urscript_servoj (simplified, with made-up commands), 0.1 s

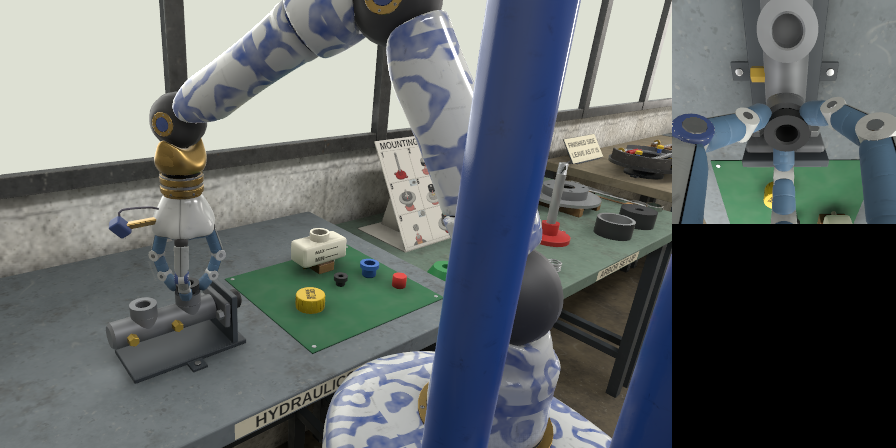R joints -29 24 15 102 -7 54 62, 403 296 929, 1 0 -100, 96 -26 0, 28, tips 0 -20 146, 20 10 145, -20 11 145. Torso joints 485. Camera -314 388 1315, 84 -39 -37, -40 -91 5
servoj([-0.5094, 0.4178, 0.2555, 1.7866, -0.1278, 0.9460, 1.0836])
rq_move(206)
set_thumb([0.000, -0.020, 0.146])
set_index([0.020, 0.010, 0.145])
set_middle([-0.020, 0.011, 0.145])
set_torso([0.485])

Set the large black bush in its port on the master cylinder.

servoj([-0.5092, 0.4221, 0.2544, 1.7842, -0.1284, 0.9453, 1.0841])
rq_move(209)
set_thumb([0.000, -0.021, 0.146])
set_index([0.021, 0.010, 0.145])
set_middle([-0.021, 0.011, 0.145])
